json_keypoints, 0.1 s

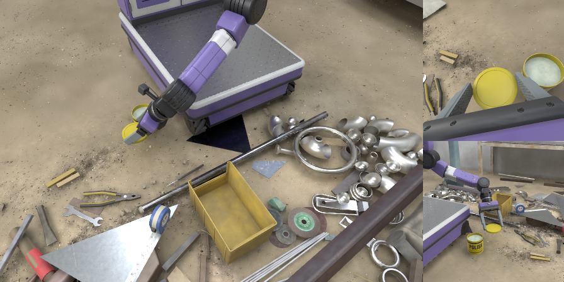R 307 -440 117, -47 -48 -74, -71 70 -1, 91. Camera 988 -537 841, -54 32 -78, 50 86 0
{"arm": {"points": [363.8, -382.1, 205.0, 346.7, -479.0, 116.8, 267.9, -401.5, 116.2]}}

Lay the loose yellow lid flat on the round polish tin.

{"arm": {"points": [353.3, -378.1, 229.5, 318.2, -468.9, 141.9, 256.2, -384.2, 141.8]}}
